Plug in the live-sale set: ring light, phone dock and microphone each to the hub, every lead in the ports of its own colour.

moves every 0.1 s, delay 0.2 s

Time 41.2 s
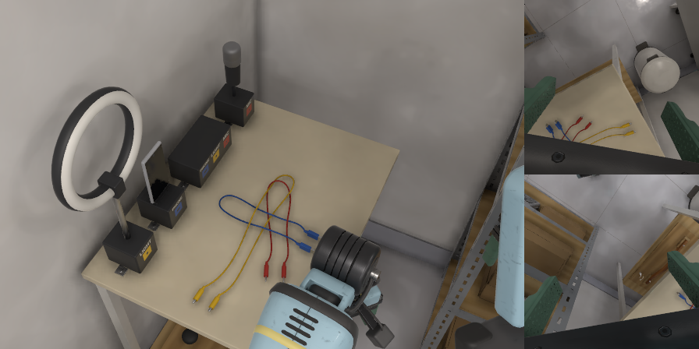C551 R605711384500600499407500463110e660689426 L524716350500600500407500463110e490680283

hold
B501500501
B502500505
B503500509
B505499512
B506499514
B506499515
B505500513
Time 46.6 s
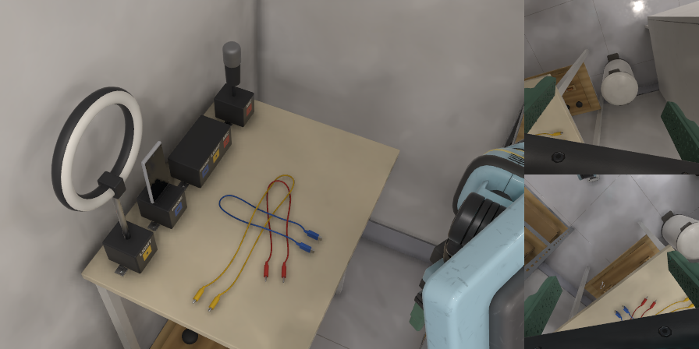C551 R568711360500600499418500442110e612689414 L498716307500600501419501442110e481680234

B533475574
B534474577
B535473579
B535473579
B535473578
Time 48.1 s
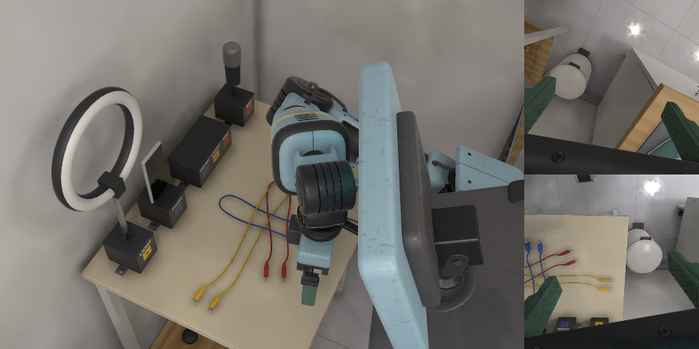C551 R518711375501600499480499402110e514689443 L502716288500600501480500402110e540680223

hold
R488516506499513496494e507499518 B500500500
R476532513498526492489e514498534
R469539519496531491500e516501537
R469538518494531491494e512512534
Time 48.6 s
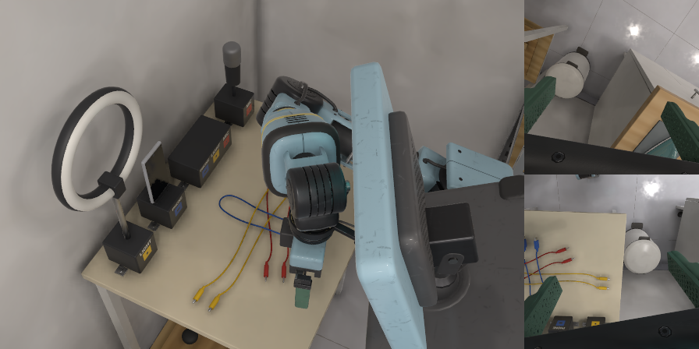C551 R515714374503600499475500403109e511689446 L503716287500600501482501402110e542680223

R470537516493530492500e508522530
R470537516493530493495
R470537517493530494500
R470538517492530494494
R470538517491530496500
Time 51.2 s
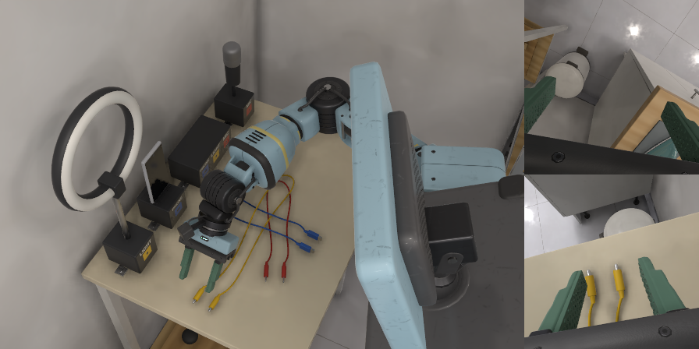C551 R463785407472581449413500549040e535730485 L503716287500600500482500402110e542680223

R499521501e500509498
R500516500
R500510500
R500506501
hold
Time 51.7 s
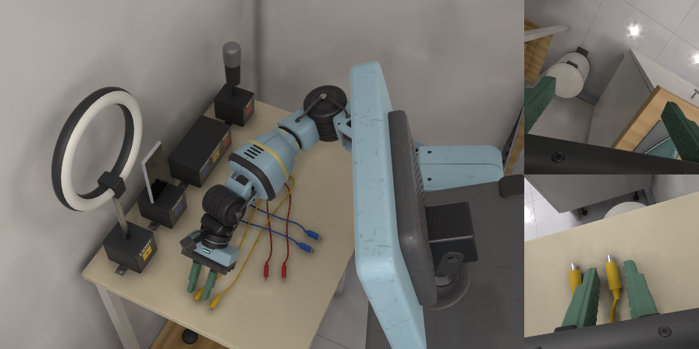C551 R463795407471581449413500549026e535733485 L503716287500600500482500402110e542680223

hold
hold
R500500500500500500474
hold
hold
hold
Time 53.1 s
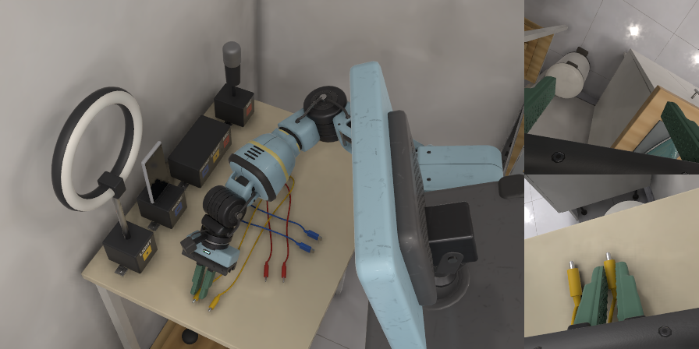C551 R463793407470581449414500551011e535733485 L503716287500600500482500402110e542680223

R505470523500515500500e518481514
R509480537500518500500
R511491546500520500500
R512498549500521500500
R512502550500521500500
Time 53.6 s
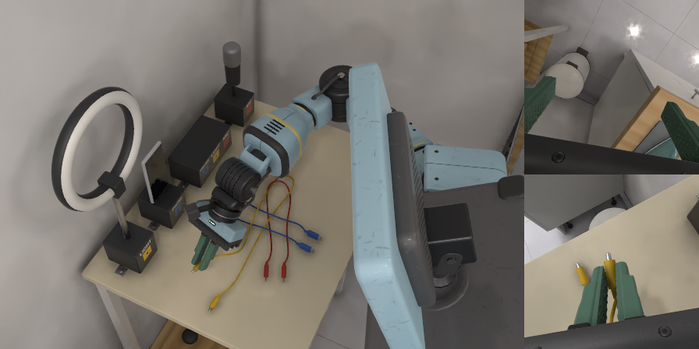C551 R465775417458581458429500570011e544723492 L503716287500600501482501402110e542681223

R512502551500520500500
R512501551500520500500
R513501551500520500500
R513502551500521499500
R513502551500521500500
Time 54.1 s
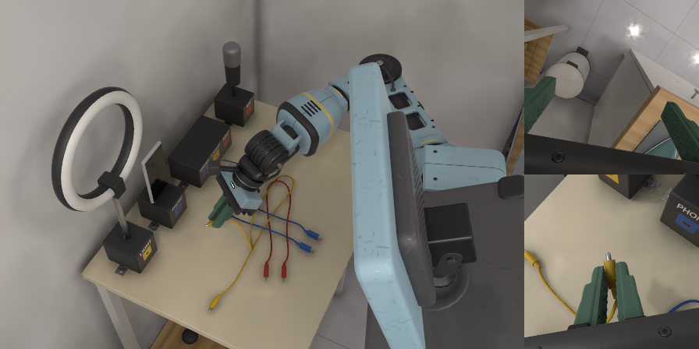C551 R473775447444581479465500594011e569723500 L503716287500600501482501402110e542681223

R512501551500520500500
R512502551500520500500
R512502551500521500500
R512503549500521500500
R507508545500521500500
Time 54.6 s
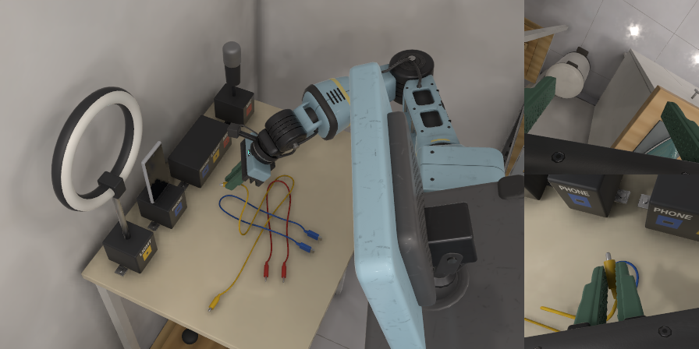C551 R480776472441581499499500600011e582722502 L503716287500600501482501402110e542681223

R500515537500520500500
R493521526500517499500
R489522514501514500500e479504500
R490518506501509500500e481500500
R493510503500505500500e488501499
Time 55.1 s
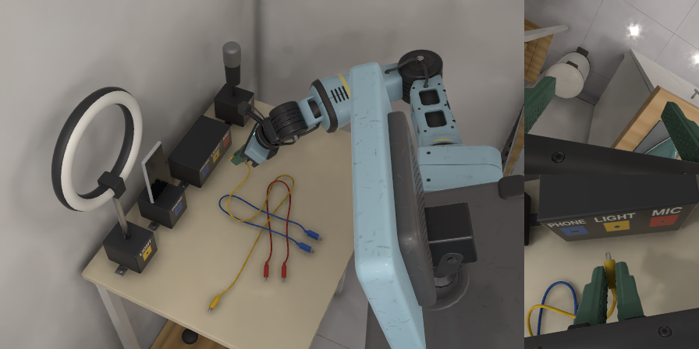C551 R481784495446581522538501593011e583723502 L503716287500600500482500402110e542680223

R497505501
R500502500500501500500
R500500500
hold
hold
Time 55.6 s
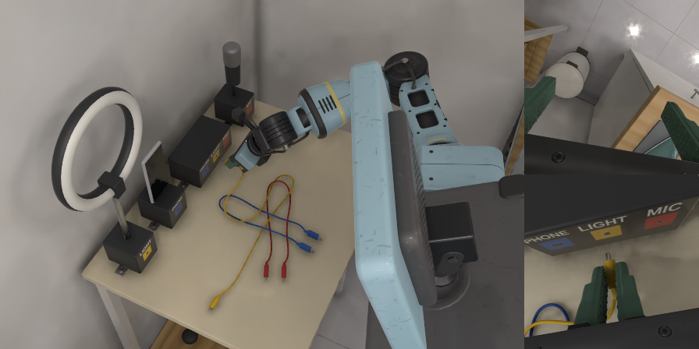C551 R479788496447581526545500589011e579724502 L503716287500600500482500402110e542680223

R497499503
R494499506500501500500
R493499505
R494499503500501500500
R495499503
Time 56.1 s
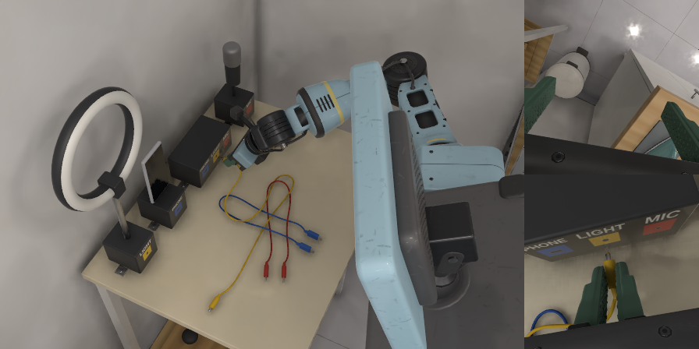C551 R477787498448581527546500589011e578724501 L503716287500600500482500402110e542680223

R495499503
R495500502
R495500502
R494500502
R493500504
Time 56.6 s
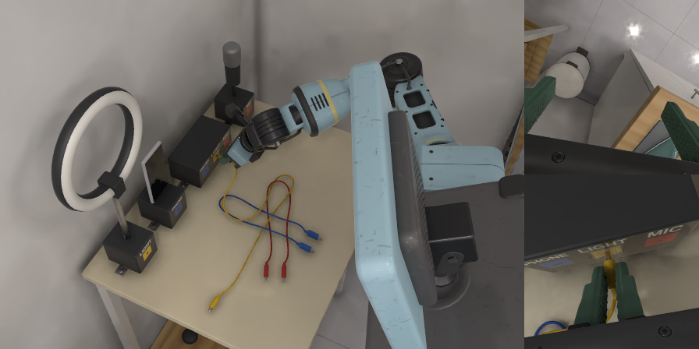C551 R475787499448581527546500589011e576724501 L503716287500600500482500402110e542680223

R491500505
R489500506
hold
hold
R496499502
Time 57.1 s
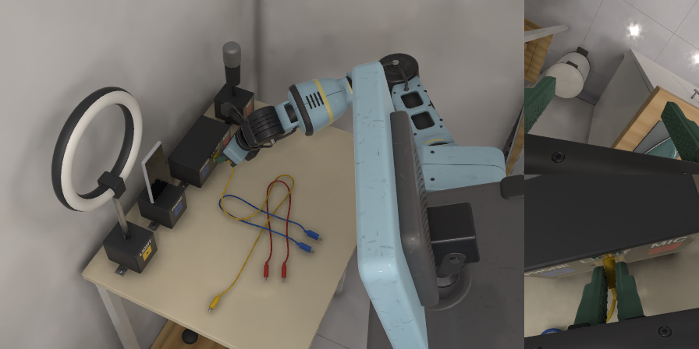C551 R473787500449582526546500589011e574724501 L503716287500600501482500402110e542680223

R499499501
R501499500
R502499499
hold
hold
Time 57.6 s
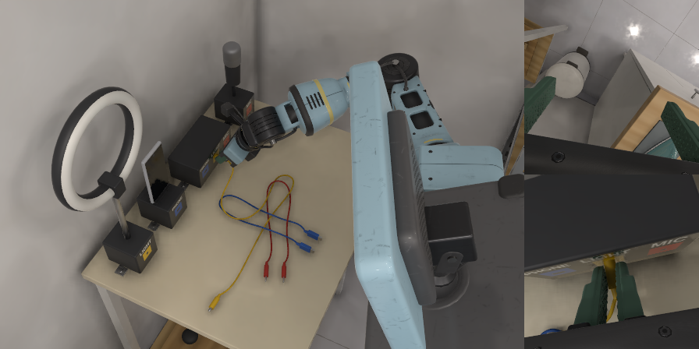C551 R473787500448581527546500589011e574724501 L503716287500600500482500402110e542680223

R502499499500500500515
hold
hold
R501500500
R504495497
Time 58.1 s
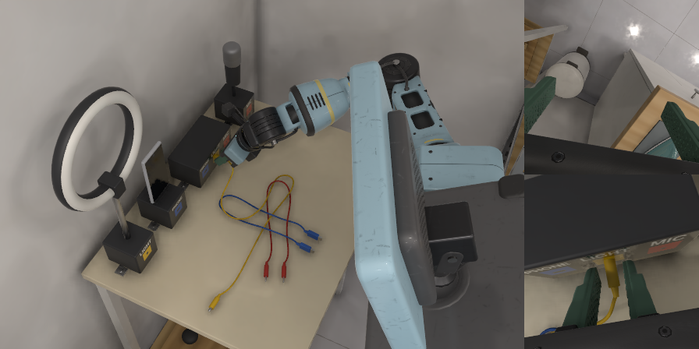C551 R473787500448581527546500589026e575724501 L503716287500600501482500402110e542680223

R512484490500498499500
R514479478501493500503
R508485463501486500500
R502495452500479499500
R498500448499476499500
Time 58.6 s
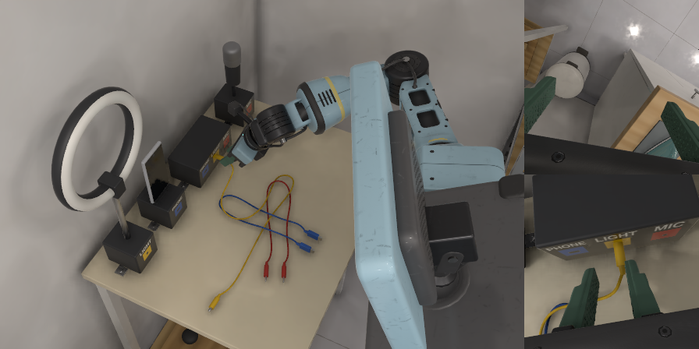C551 R477781493446581524539499592029e579723502 L503716287500600501482500402110e542680223

R496501446499476500505e488499499
R496502445500475500500
R496501446500475500500
R497502446500475500500
R497502446500475500505
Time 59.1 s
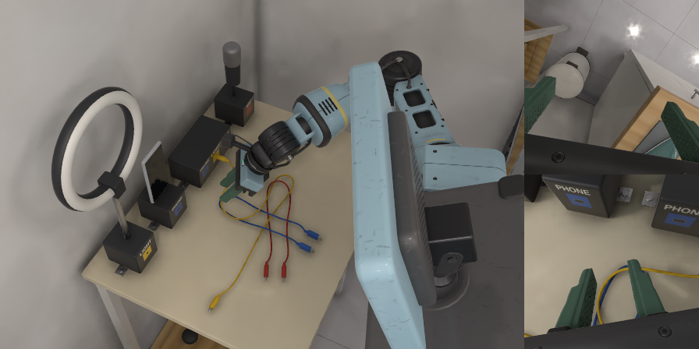C551 R476781464442581498495499600034e575723501 L503716287500600500482500402110e542680223

R497502445499475500500e473501494
R498502446499475500500e472500493
R497501447500475500500e469501491
R498502446500475500504e466503488
R498502446500476500500e463501485
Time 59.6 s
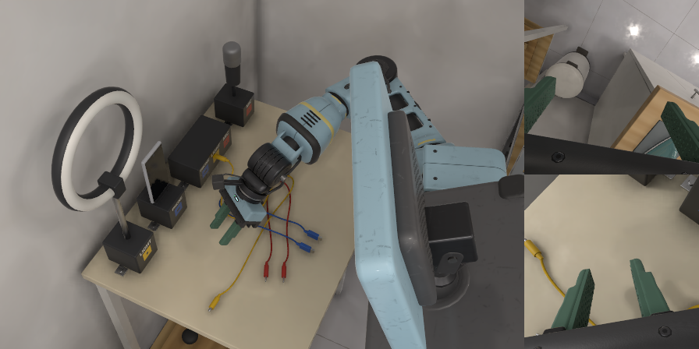C551 R473782431451581469446500584039e558724498 L503716287500600500482500402110e542680223

R498502448500476500503
R498501451499477500500
R498500459499481500500
R499501472500487500500
R500500485500493500500
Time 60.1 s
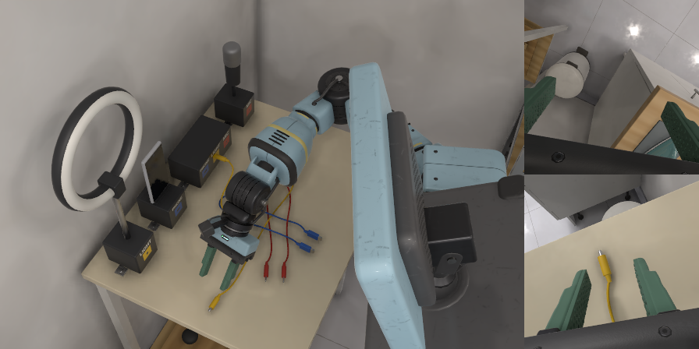C551 R472783406467581452418500557046e542725490 L503716287500600500482500402110e542680223

R500500495500497500500
hold
hold
R500517504500501500480
R501532506499501500500
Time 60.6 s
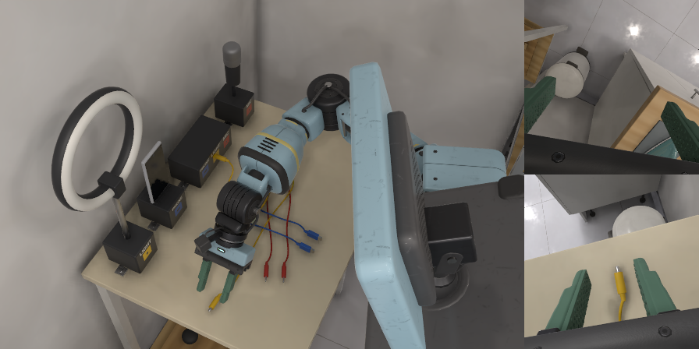C551 R471783400472581449412500548046e536726486 L503716287500600500482500402110e542680223

R501531505499500500500
R500520503e500506499
R500512501
R499507500
hold
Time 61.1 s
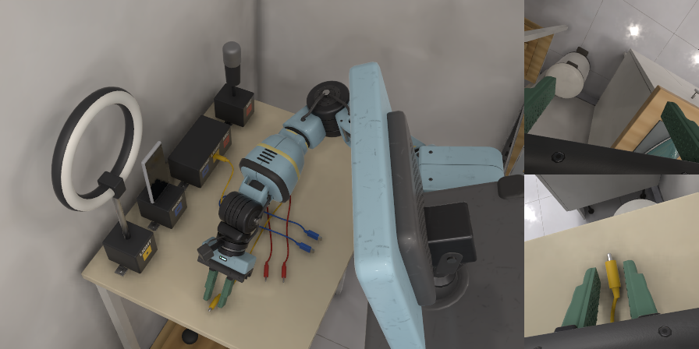C551 R472795402472581448413501549026e537731486 L503716287500600501482500402110e542680223

hold
R500502500500500500475
hold
hold
hold
hold
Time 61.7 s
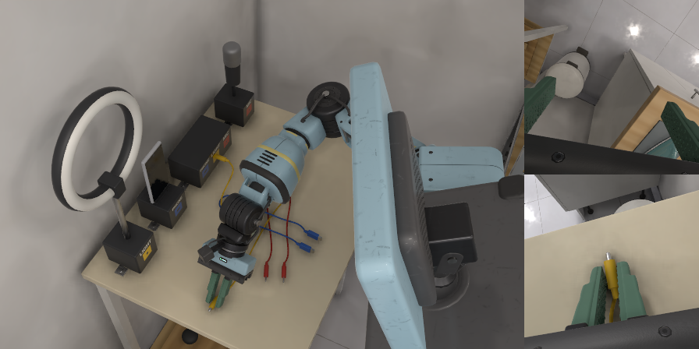C551 R472796402471581448413500549011e537732486 L503716287500600501482500402110e542680223

hold
R500485500500503500500
R499467500500507500500
R496458502500512500500
R494461505500517500500
R487471510500523500500e500485501
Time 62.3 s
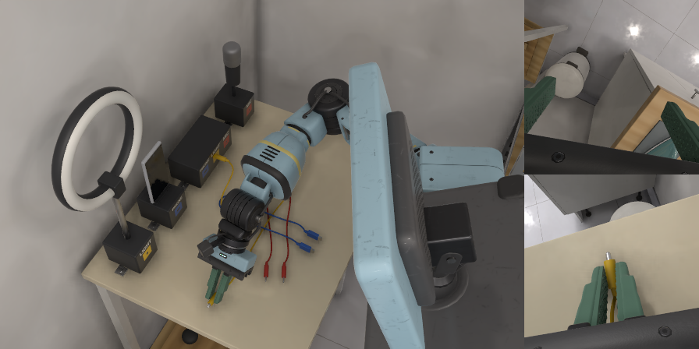C551 R471787403467581451416500555011e538727488 L503716287500600500482500402110e542680223

R481482514500529500500e496489498
R478491516500532500500
R478497518500532500500
R478500518500532500500
R478502518500533500500
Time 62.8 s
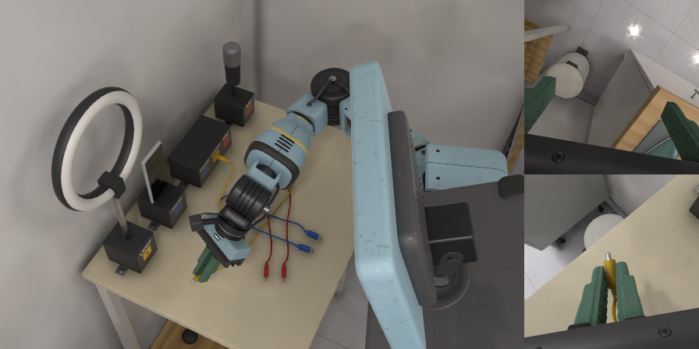C551 R464776408450581469447500585011e537723487 L503716287500600500482500402110e542680223

R478504518500533500500e481503484
R477505518500532500500e479502481
R477509518500532500500e479505480
R477514517500530500500e479508478
R480520514501523500500
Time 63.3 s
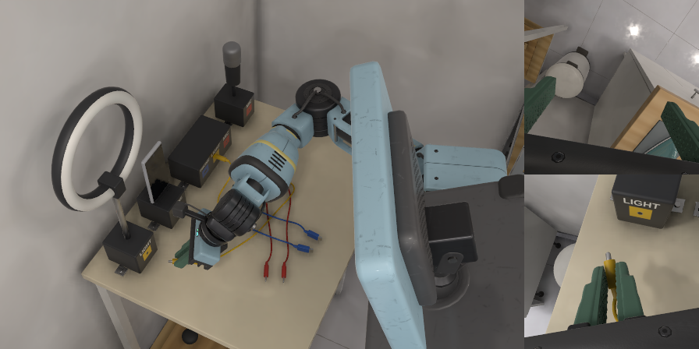C551 R452777419441581503505500600011e528726480 L503716287500600500482500402110e542680223

R484522510501517500500
R490518506500510500500
R494511504500505501500
R497505502500503501500
R499502500500501500500
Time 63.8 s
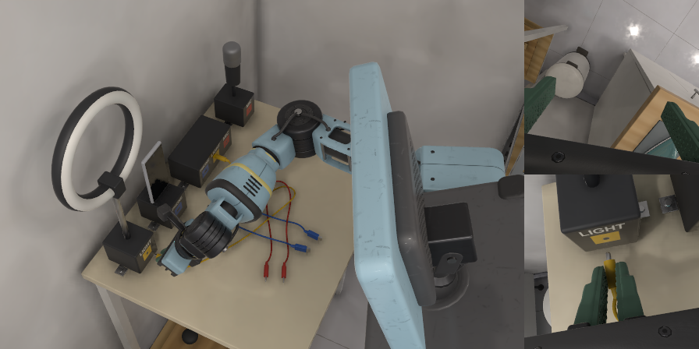C551 R442787426447581526544500590011e519732470 L503716287500600500482500402110e542680223

hold
hold
hold
R497499501
R494499502
R494499502
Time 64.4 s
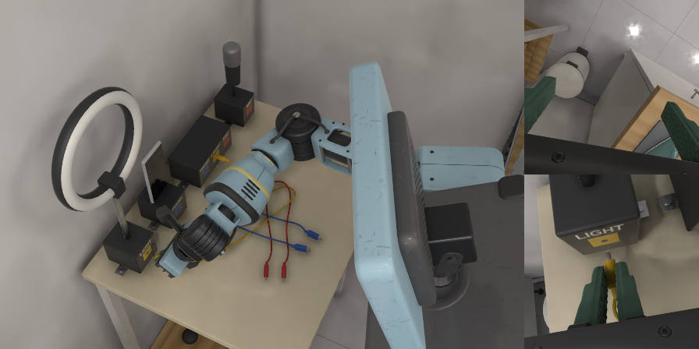C551 R442788426447581527545500589011e519732469 L503716287500600500482500402110e542680223

R495500502
R495500502
R495500502
R495500503
R493500503
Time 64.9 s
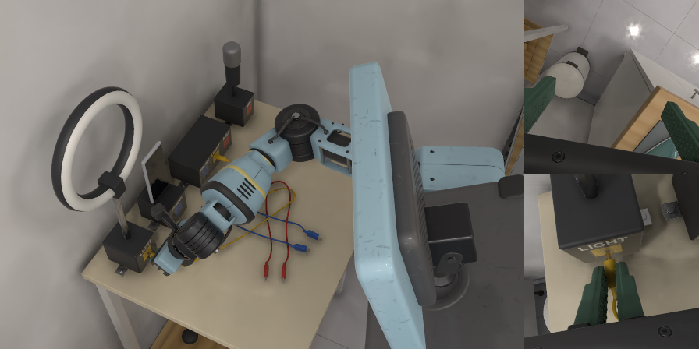C551 R439787427447581527545500589011e518732469 L503716287500600500482500402110e542680223

R491500505
R489500505
R489500505
hold
R496500502
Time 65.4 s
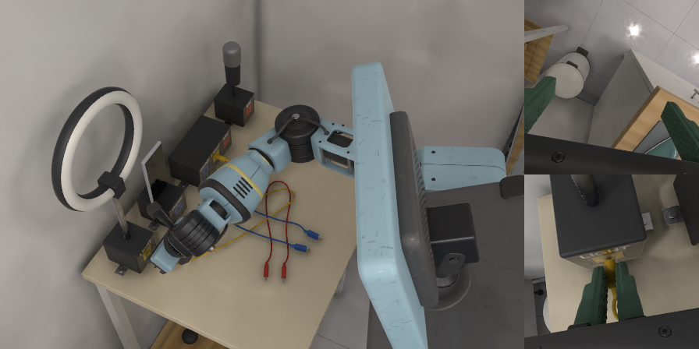C551 R437787428448581527545500589011e518732468 L503716287500600501482500402110e542680223

R499500501
R501500500
R502499499
hold
hold
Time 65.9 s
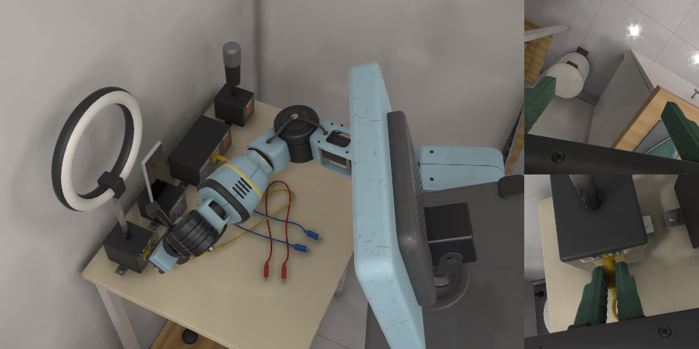C551 R437788428447581527545500589011e518732468 L503716287500600500482500402110e542680223

R502499499500500500515
hold
hold
hold
R505495498500499500500
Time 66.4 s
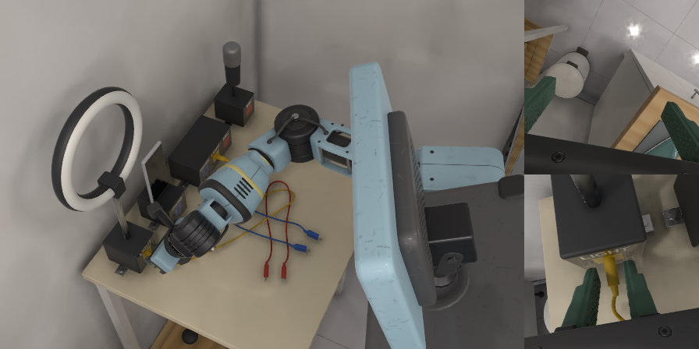C551 R437787428447581527545500589026e518732468 L503716287500600501482500402110e542680223

R515484495500496500500
R524480494500488500500
R529486497500477500503e526488531
R529495501500470499504e534490536
R528499503500467499500e538492535
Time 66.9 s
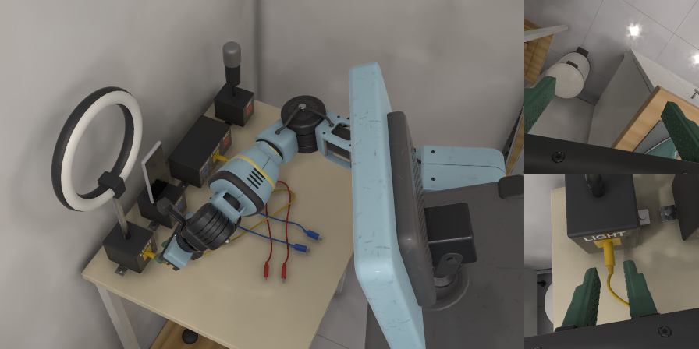C551 R445781426444580520533500594026e521729473 L503716287500600501482501402110e542680223

R526501502500467500500
R526502502499467500500
R527503503499467499503
R527502503500467500500
R526502503500467500500
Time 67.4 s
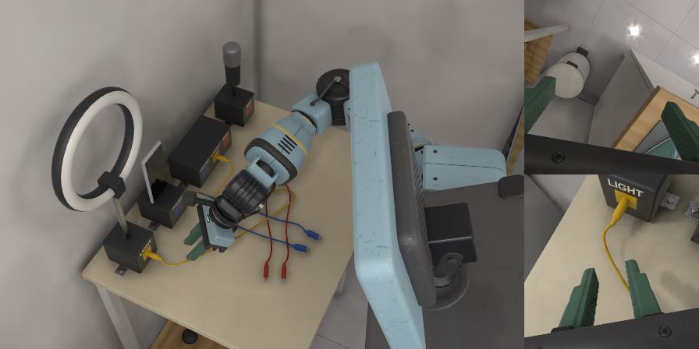C551 R461781427444581481467500594033e545725492 L503716287500600501482501402110e542680223

R525502504500468500500
R525501504500469500503
R526502503500469500500e514498505
R526502503500468500500e509499503
R526502504500467500500e506501502
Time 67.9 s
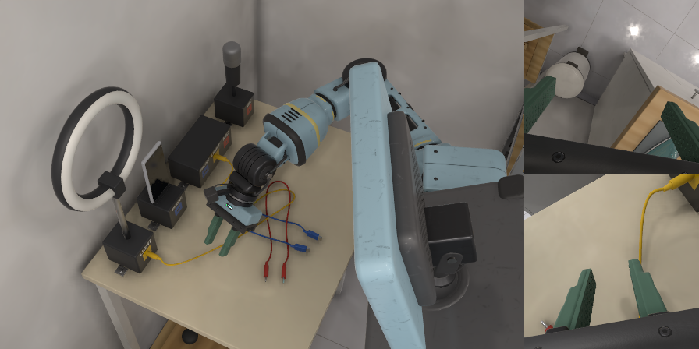C551 R474782428462581455424500564036e556724497 L503716287500600501482500402110e542680223

R528502504500467500503
R528501504500467500500
R528502505500467500500
R528502505500466500500
R528502505501467500503
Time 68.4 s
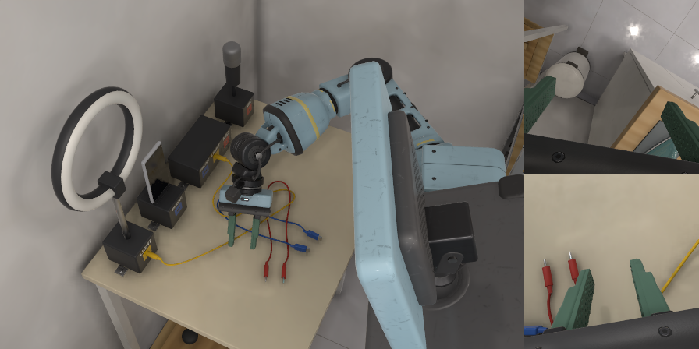C551 R489782430494580441400500509039e559725498 L503716287500600501482500402110e542680223

R527502505501467500500
R528502505501467499500e489499496
R528502506500467499500e489497496
R527502507500467500503
R527502507501467500500
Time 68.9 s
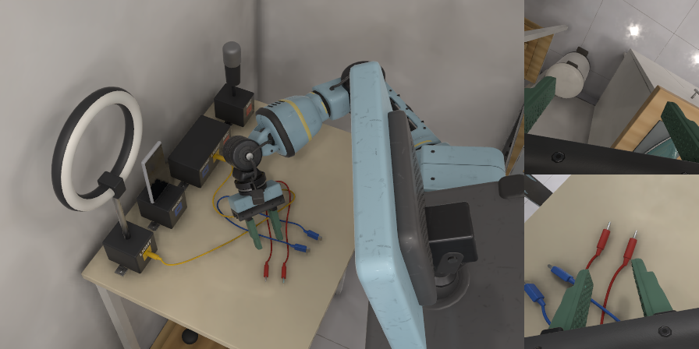C551 R506783433533581451417500444042e554726496 L503716287500600500482500402110e542680223

R527502507501468500500
R525502506500469500500
R522501506500473500500
R515501504500481500500
R508501502501489500500
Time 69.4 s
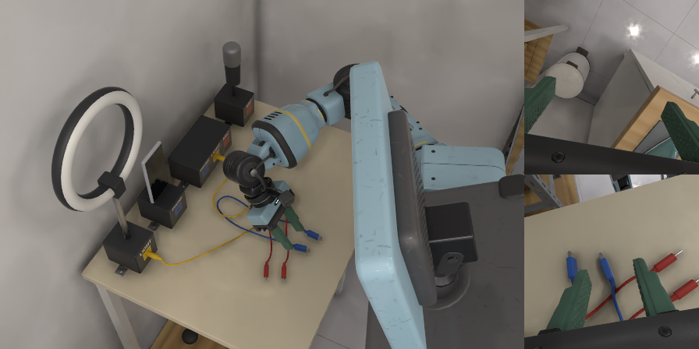C551 R518784436553581475458499409045e551726495 L503716287500600500482500402110e542680223

R504500501
hold
hold
hold
R499505501491500502473e509499504
R500510502483500504500
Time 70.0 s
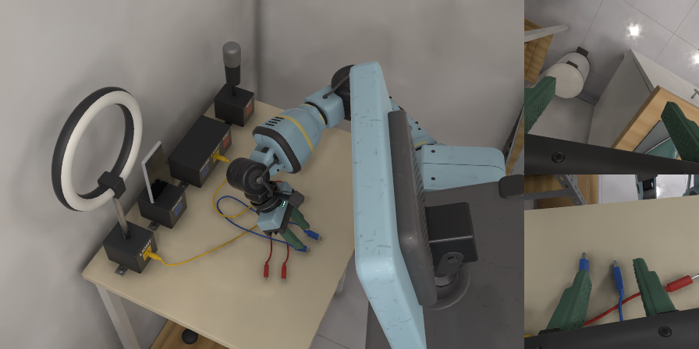C551 R522784437556581483471500404045e550727494 L503716287500600500482500402110e542680223

R501511504480500505500
R501511504480500506500
R500510503482500506500
R500510502484500505500
R499507501488500503500
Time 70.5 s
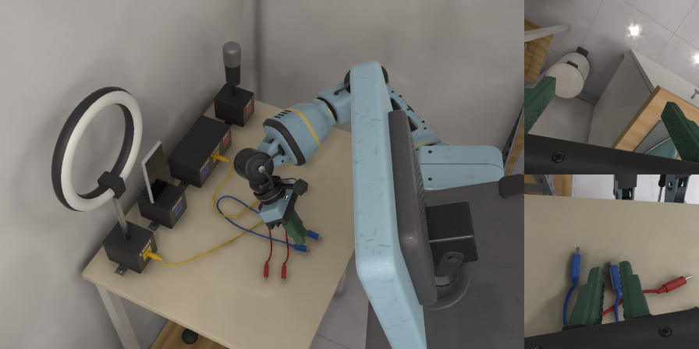C551 R522789439549577459473468409018e561729498 L503716287500600501482500402110e542680223

R500504501492500502500
hold
hold
hold
R500503500
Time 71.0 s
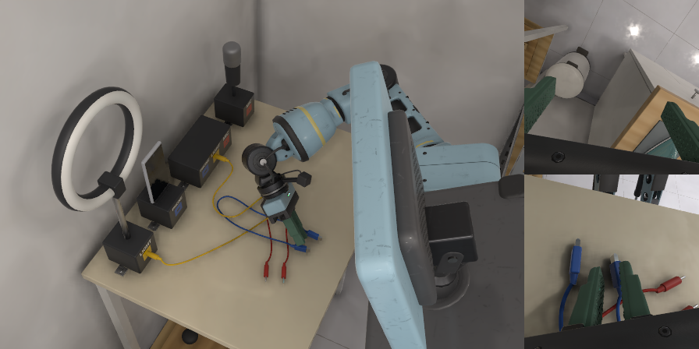C551 R522792439545571447475453415018e564730499 L503716287500600501482500402110e542680223

R500506500
R500505499
R500504498
R500504496
R499504495
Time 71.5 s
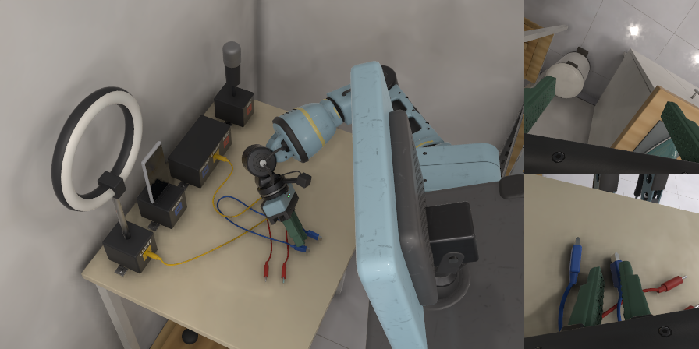C551 R522793439546571447475453416018e563731498 L503716287500600501482500402110e542680223

R499504494
R499505494
R500506496
R500505498
R500504498
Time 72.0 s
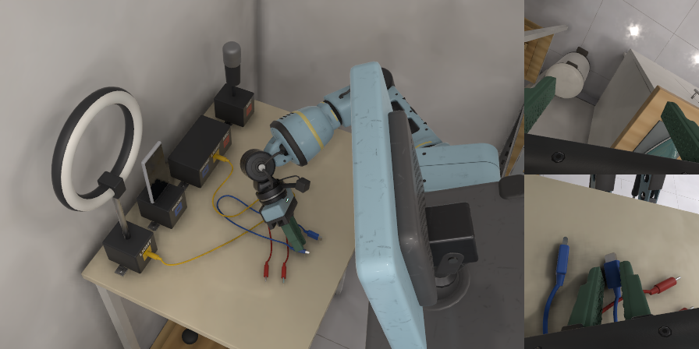C551 R521794436545571446475453416018e562731498 L503716287500600501482500402110e542680223

R500504498500500500497
hold
R500504498501500500500
R500505498508500498497
R500506497516501496500e483496495
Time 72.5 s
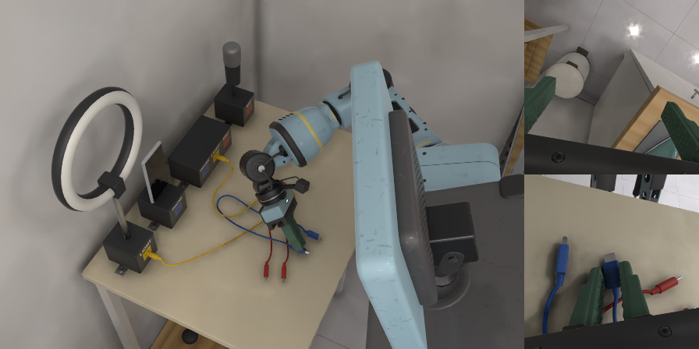C551 R521794436546571447474454415017e561732498 L503716287500600500482500402110e542680223

R500507498520501495500
R500507498521500494500
R500506499521500494500
R500506500520500495500
R501505501513500497500
